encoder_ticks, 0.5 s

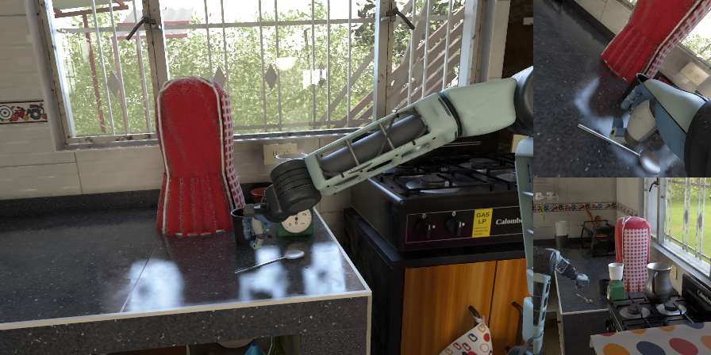R joints -78 -10 -97 115 -66 40 96, 748 -384 57, 23 -11 -97, 31 -93 18, 11, tips 15 23 90, 15 56 91, 5 37 62, -9 34 55, -18 33 50. Camera 755 333 390, -7 -97 -24, -100 8 -5
1165,1937,945,3354,1295,2508,3137,11,15,23,90,15,56,91,5,37,62,-9,34,55,-18,33,50

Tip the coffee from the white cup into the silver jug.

1146,1970,907,3289,1384,2645,3243,11,15,23,91,15,56,91,5,37,62,-9,34,56,-17,33,49
